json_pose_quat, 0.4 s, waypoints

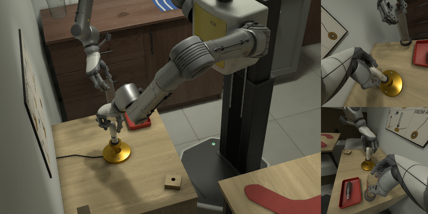R 522 -187 189, -33 34 -88, 73 68 0, 34, tips 14 25 134, 26 75 135, 7 75 135, -11 46 61. L 609 36 151, -1 0 -100, -56 83 1, 38, tips 14 -23 134, 26 -78 135, 7 -78 135, -11 -44 72. Base. Camera 984 1162 1228, -36 -68 -64, -86 50 -5
{"right": {"position": [0.522, -0.187, 0.189], "rotation": [0.224, -0.386, -0.890, -0.096], "gripper": 0.034, "thumb": [0.014, 0.025, 0.134], "index": [0.026, 0.075, 0.135], "middle": [0.007, 0.075, 0.135], "ring": [-0.011, 0.046, 0.061]}, "left": {"position": [0.609, 0.036, 0.151], "rotation": [0.007, 0.293, -0.956, -0.002], "gripper": 0.038, "thumb": [0.014, -0.023, 0.134], "index": [0.026, -0.078, 0.135], "middle": [0.007, -0.078, 0.135], "ring": [-0.011, -0.044, 0.072]}, "base": [0.000, 0.000, 0.000]}

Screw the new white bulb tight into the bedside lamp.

{"right": {"position": [0.522, -0.189, 0.189], "gripper": 0.020, "thumb": [0.012, 0.047, 0.128], "index": [0.025, 0.064, 0.133], "middle": [0.007, 0.064, 0.131], "ring": [-0.011, 0.045, 0.061]}, "left": {"position": [0.611, 0.036, 0.152], "rotation": [0.000, 0.682, -0.732, 0.001], "gripper": 0.028, "thumb": [0.015, -0.029, 0.133], "index": [0.026, -0.075, 0.135], "middle": [0.007, -0.076, 0.135], "ring": [-0.011, -0.044, 0.071]}}
